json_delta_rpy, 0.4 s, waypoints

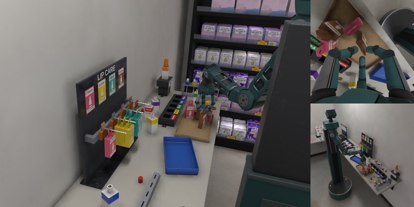R 442 318 123, -1 0 -100, -97 -25 0, 24, tips 0 -20 153, 17 10 153, -17 10 153. Base. Camera -860 232 708, 88 25 -41, 29 -96 5

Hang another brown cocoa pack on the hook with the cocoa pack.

{"arm": {"position": {"x": 0.1, "y": 0.0, "z": 0.4}, "rotation": {"roll": 0.0, "pitch": -0.1, "yaw": 0.0}, "grip": 0.08, "thumb": {"thumb_x": 0.0, "thumb_y": 7.0, "thumb_z": 0.0}, "index": {"index_x": -5.0, "index_y": -3.0, "index_z": 0.0}, "middle": {"middle_x": 5.0, "middle_y": -3.0, "middle_z": 0.0}}, "base": {"forward": 0.1, "left": 0.0, "turn_left": 0.0}}
